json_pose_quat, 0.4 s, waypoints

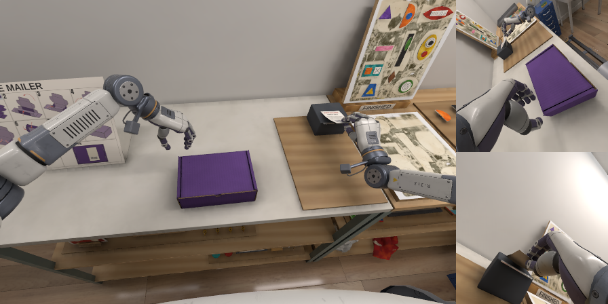R 626 -472 973, 89 -2 -46, 46 -1 89, 0, tips 15 41 124, 21 54 125, 4 53 126, -13 50 121, -27 50 109. L 563 106 992, -1 9 -100, -10 99 9, 40, tips 15 -19 125, 21 -74 125, 4 -74 125, -12 -75 122, -27 -77 109. Base. Head -6 52. Camera 125 -8 1501, 61 -6 -79, -10 -100 0
{"right": {"position": [0.626, -0.472, 0.973], "rotation": [0.369, 0.610, 0.600, 0.362], "gripper": 0.000, "thumb": [0.015, 0.041, 0.124], "index": [0.021, 0.054, 0.125], "middle": [0.004, 0.053, 0.126], "ring": [-0.013, 0.050, 0.121], "little": [-0.027, 0.050, 0.109]}, "left": {"position": [0.563, 0.106, 0.992], "rotation": [0.003, 0.050, -0.998, -0.045], "gripper": 0.040, "thumb": [0.015, -0.019, 0.125], "index": [0.021, -0.074, 0.125], "middle": [0.004, -0.074, 0.125], "ring": [-0.012, -0.075, 0.122], "little": [-0.027, -0.077, 0.109]}, "base": [0.000, 0.000, 0.000], "head": [-0.099, 0.906]}

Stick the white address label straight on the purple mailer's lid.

{"right": {"position": [0.604, -0.466, 1.033], "rotation": [0.365, 0.612, 0.603, 0.360], "thumb": [0.015, 0.044, 0.123], "index": [0.021, 0.052, 0.124], "middle": [0.004, 0.051, 0.125], "ring": [-0.013, 0.049, 0.122]}, "left": {"position": [0.563, 0.105, 0.991], "thumb": [0.016, -0.018, 0.124], "ring": [-0.012, -0.074, 0.122], "little": [-0.028, -0.076, 0.109]}, "base": [0.000, -0.001, 0.000]}
